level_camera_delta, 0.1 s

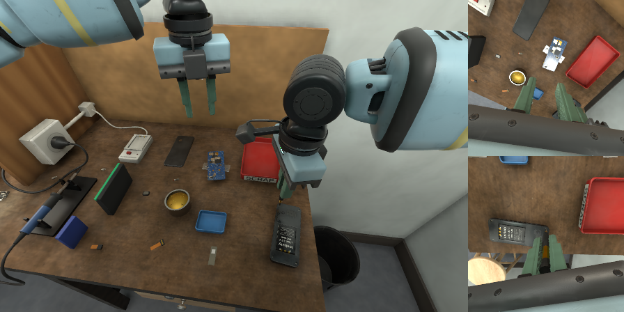R 101 333 241, -1 100 0, -12 0 99, 12. L -65 214 344, 0 100 0, 98 0 22, 32. Base. Head 8 45. Camera 411, 0 71 71, 100 0 0

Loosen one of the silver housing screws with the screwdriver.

R500504500500449500488 L500500500500500500500
